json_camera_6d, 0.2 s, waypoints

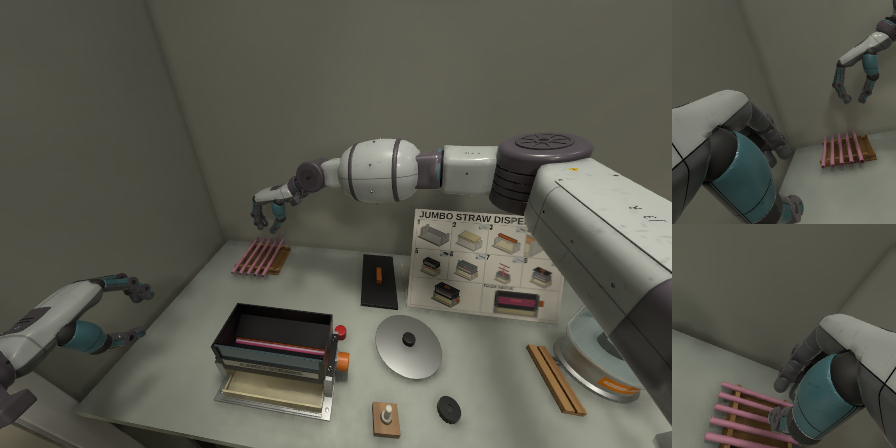R -219 7 717, -25 78 57, -90 -40 15, 18, tips 22 38 153, 30 77 155, 5 77 154. L -386 173 436, 16 40 90, 22 88 -43, 46, tips 21 -24 153, 30 -91 155, 6 -91 154. Base. Camera 589, 0 -84 -54
{"right": {"position": [-0.219, 0.007, 0.717], "rotation": [-0.346, 0.477, -0.808, -0.904, -0.399, 0.152], "gripper": 0.018, "thumb": [0.022, 0.038, 0.153], "index": [0.030, 0.077, 0.155], "middle": [0.005, 0.077, 0.154]}, "left": {"position": [-0.386, 0.173, 0.436], "rotation": [0.962, -0.268, -0.051, 0.222, 0.877, -0.426], "gripper": 0.046, "thumb": [0.021, -0.024, 0.153], "index": [0.030, -0.091, 0.155], "middle": [0.006, -0.091, 0.154]}, "base": [0.000, 0.000, 0.000]}

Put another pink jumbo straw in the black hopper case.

{"right": {"position": [-0.228, 0.042, 0.772], "rotation": [-0.237, 0.503, -0.831, -0.930, -0.365, 0.044], "gripper": 0.018, "thumb": [0.022, 0.039, 0.153], "index": [0.030, 0.078, 0.155], "middle": [0.005, 0.077, 0.154]}, "left": {"position": [-0.386, 0.173, 0.437], "rotation": [0.962, -0.269, -0.052, 0.222, 0.878, -0.425], "gripper": 0.047, "thumb": [0.021, -0.024, 0.153], "index": [0.030, -0.091, 0.155], "middle": [0.006, -0.091, 0.154]}, "base": [0.000, 0.000, 0.000]}
